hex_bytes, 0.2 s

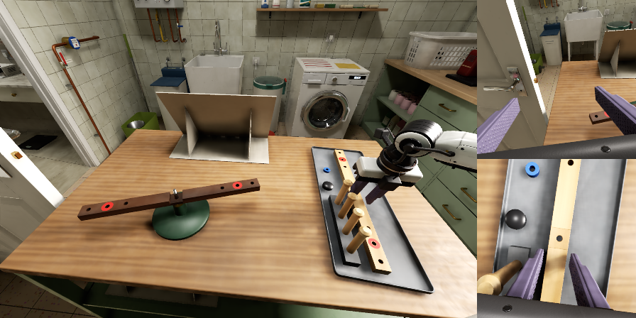R 376 463 379, 4 98 20, 98 -1 -18, 44. L -492 171 159, -11 42 90, 99 0 13, 128. Base. Camera 502, 0 63 78, 100 0 0

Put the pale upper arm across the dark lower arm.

7E8801896800800800A75800800800800800800000800800800
